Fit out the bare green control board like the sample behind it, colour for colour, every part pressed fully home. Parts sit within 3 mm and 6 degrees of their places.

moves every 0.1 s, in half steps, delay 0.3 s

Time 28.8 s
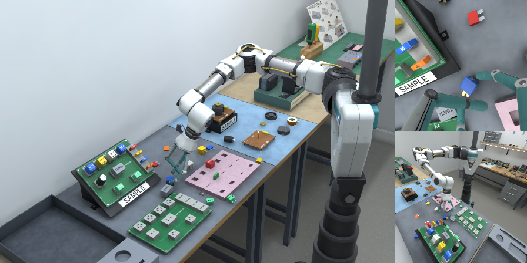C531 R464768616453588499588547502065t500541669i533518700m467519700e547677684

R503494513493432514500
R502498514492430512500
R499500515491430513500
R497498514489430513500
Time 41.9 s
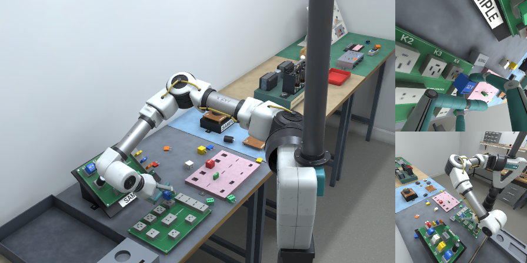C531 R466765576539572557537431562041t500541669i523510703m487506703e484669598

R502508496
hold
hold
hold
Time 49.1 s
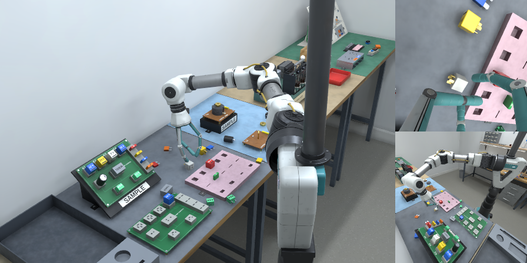C531 R484768645519597482567474430048t500534678i525514700m475514700e556678638

hold
R502496496
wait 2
R497512492497500501500
R494526490e480498499
R494538490497500501500e479498498
R495536493
R500530496
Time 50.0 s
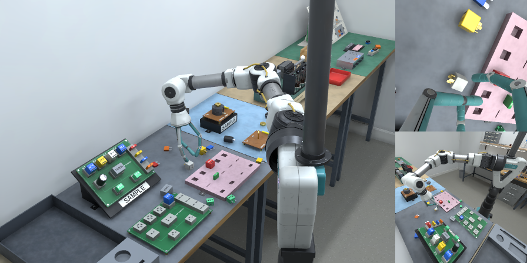C531 R484768645518597482567474430048t500534678i525514700m475514700e556678638

R502522496
hold
R504504497
hold
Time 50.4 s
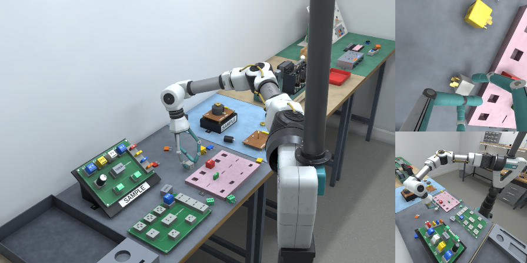C531 R482776644518596481567473431048t500534678i525514700m475514700e553678637

hold
hold
Ri490495500m510495500
Ri490495501m510495501
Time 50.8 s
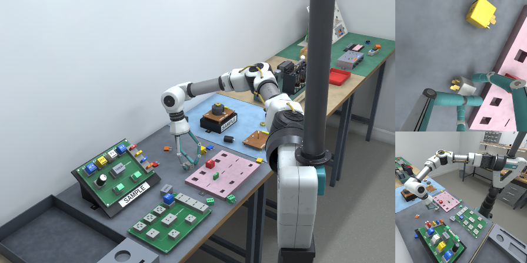C531 R483777644518596481567473431048t500534678i525514700m475514700e553678637

Ri490495501m510495501
Ri490495500m511494500
Ri488495499m512494499
R501498498i487495498m513494498
Rm513495497
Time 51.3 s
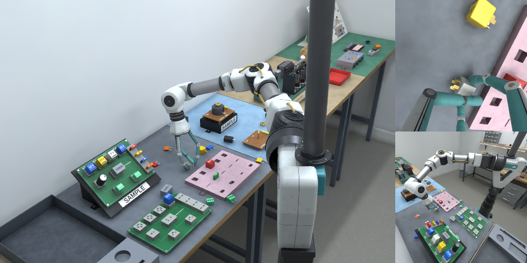C531 R483777644518596481567473431038t500534678i519510701m481510702e553678637

Rm513496497
Ri487497497
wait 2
R497486496500504500500
R491474496500512500500
R473472491500526500500
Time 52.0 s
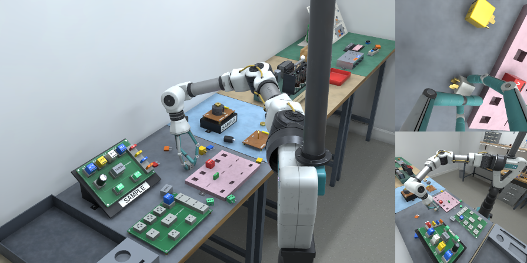C531 R483777644518596480567473431036t500534678i518508703m482508703e553678637

R461480489502538501500
R453494486502542501500
R455504487502540501500
R468514488500530500500
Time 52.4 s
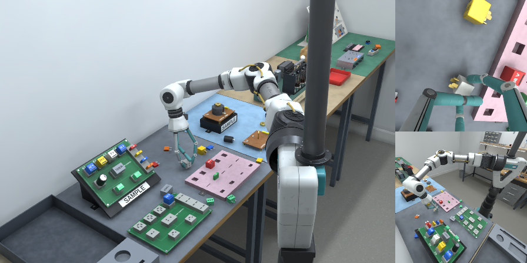C531 R479774643516596479560473424036t500534678i518508703m482507703e552678637

R481524493500520500500
R493520496
R499510497501504503500
hold
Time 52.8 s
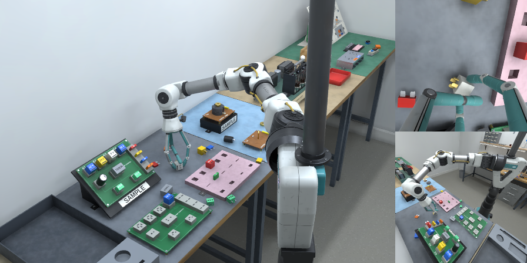C531 R472775641511596476541474413036t500534678i518508703m482507703e548678637

hold
R501502498500500500500
hold
hold
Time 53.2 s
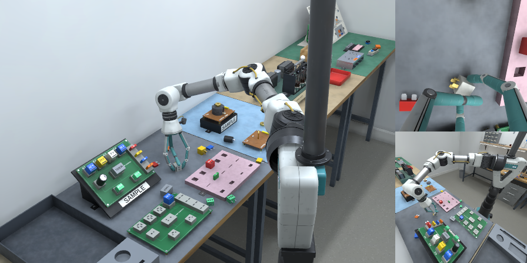C531 R471777641510597476539474412036t500534678i519508703m483508703e547678637

Ri508504500m493504500
Ri512507500m488507500
Ri512507500m488507500
Ri504504499m495504499
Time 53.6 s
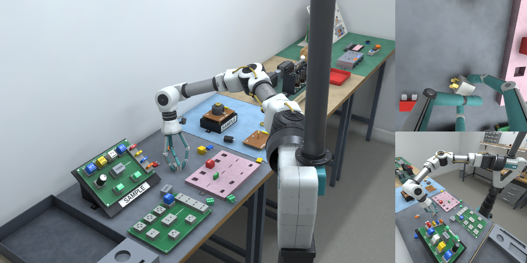C531 R471777641510596476539474412036t500534678i519508703m483508703e546678637

Ri497500498m502500498
Ri495499498m503499498
Ri496499498m502500498
hold
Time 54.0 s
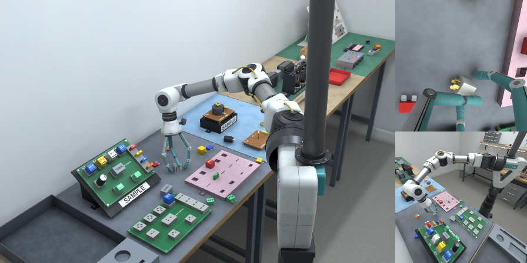C531 R471778641510597476539474412052t500534678i529515702m473515702e546679637

Ri499500499
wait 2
R505492494515500505500
R507490490531500513500
R510486485547502521500
R511484483556502526500
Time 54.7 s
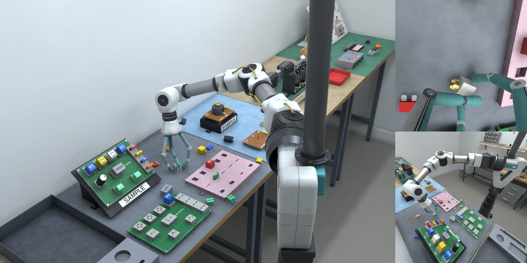C531 R471778641510597476539474412048t500534678i525514700m475514700e547679637

R509486482562502528500
R509490482563500527500
R509494482563500527500
R507498481563500527500
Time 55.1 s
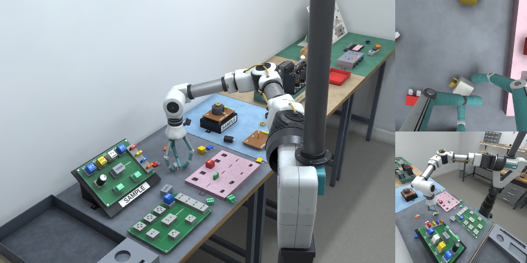C531 R471776641495599510539511409048t500534678i525514700m475514700e561679638

R507500481558500527500
R508500484551500523500
R506500487542500519500
R503502490533502514500
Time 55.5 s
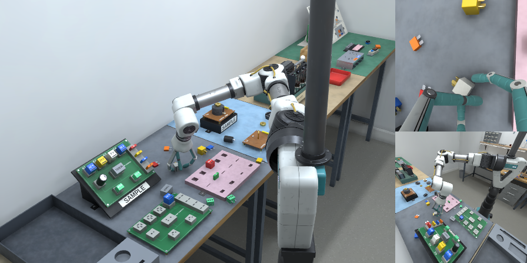C531 R472775641482589542535546418048t500534678i525514700m475514700e564679638

R501502494521502511500e469498500
R502498496511500505500
hold
hold
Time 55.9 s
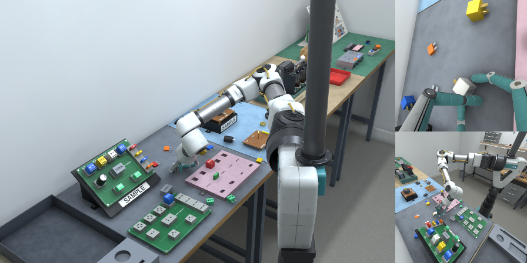C531 R472775640473573563528568433048t500534678i525514700m475514700e559680638

hold
hold
hold
Ri491495501m509495501
hold
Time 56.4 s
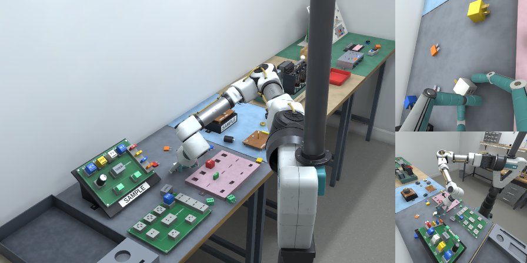C531 R472774640472571564528570435048t500534678i525514700m475514700e557679638

Ri490495501m510494501
Ri489494500m512493499
Ri487495499m514494498
Ri485496497m514496497
hold
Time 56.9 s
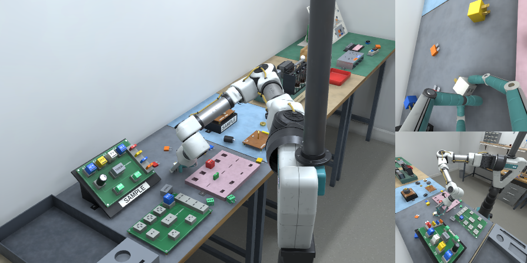C531 R472774640472571564528570435038t500534678i519510701m481510702e557679638

Rm513498497
hold
hold
R502474496498498499500
R501450494496496498500
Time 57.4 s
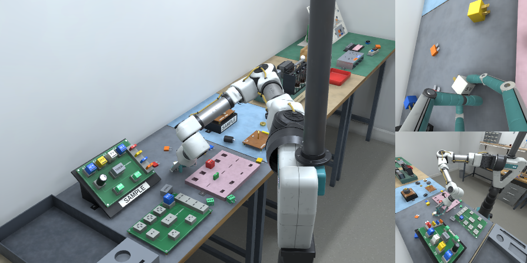C531 R472774640472571564528570435036t500534678i518507703m482507703e557679638

R500422487489484495500
R499408479482472491500
R495414469474458485500
R493430456469448478500
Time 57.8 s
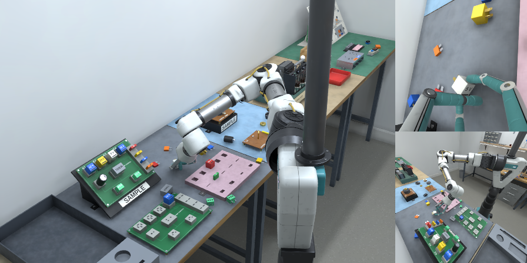C531 R472770640471572563529569434036t500534678i518507703m482507703e560679638

R486450446469444473500e539516493
R483464440470442471500
R481474435471442468500
R481482430475442465500
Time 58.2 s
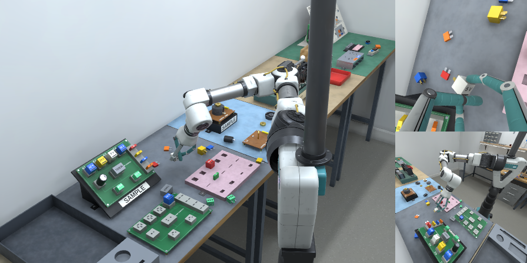C531 R470757633466584542553554434036t500534678i518507703m482507703e575681637

R478486427478442464500
R477490424481442462500
R477492424484442461500
R478496422487442458500
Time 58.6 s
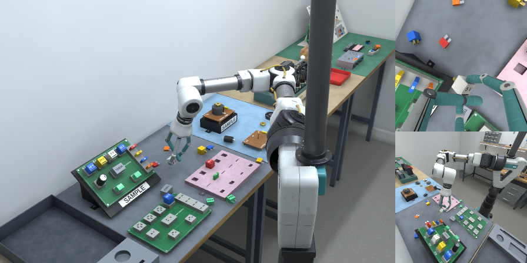C531 R467754620475595516582530451036t500534678i518507703m482507703e571680637

R477498421492442458500
R476498419496442458500
R477498417501442458500
R477498415503442457500e353470445
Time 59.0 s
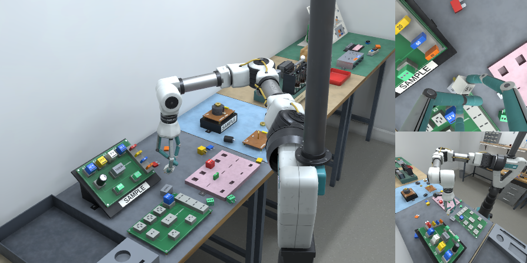C531 R465753605496600500598504482036t500534678i518507703m482507703e553673637

R479500416507442459500e353474431
R479502416512442459500e353476418
R481506417517442461500e359486406
R481506417519442462500
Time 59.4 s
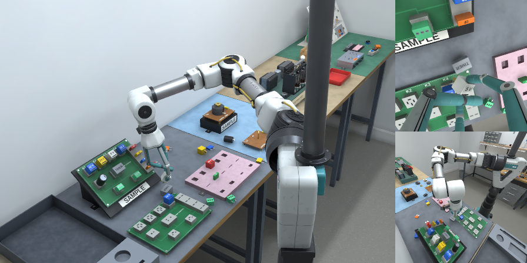C531 R462753591523597504596477518036t500534678i518507703m482507703e526667630

R483510418522444464500
R487518422525444468500
R490526430525448472500
R493532443525454477500
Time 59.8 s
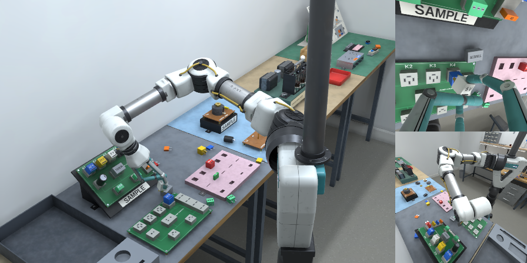C531 R459754578541588524575453546036t500534678i518507703m482507703e500663614

R497538461519466485500
R499542475513478491500
R501530489
R502514496503496499500
